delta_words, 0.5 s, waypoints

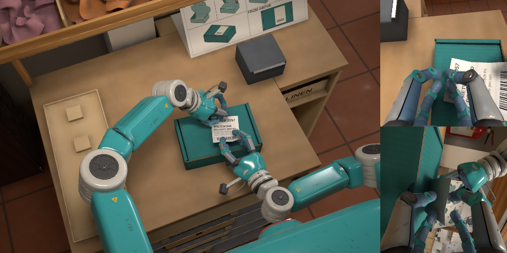R 82 1061 491, -47 16 87, 44 -81 38, 36, tips 0 -25 123, 24 0 123, 0 25 123, -25 0 123. L 60 1086 591, 62 77 17, 70 -45 -55, 13, tips 0 13 123, 14 0 123, 0 -13 123, -13 0 123. Base. Camera 1168, -2 89 45, 100 2 0

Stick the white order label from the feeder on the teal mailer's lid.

R left 3 down 1 away 4 tipnear 7 cw 4 tipleft 4 open 1t500500500i500500500m500500500r500500500 L left 1 down 10 near 1 tipnear 1 open 16i500500500m500484505r484500505 B500500500
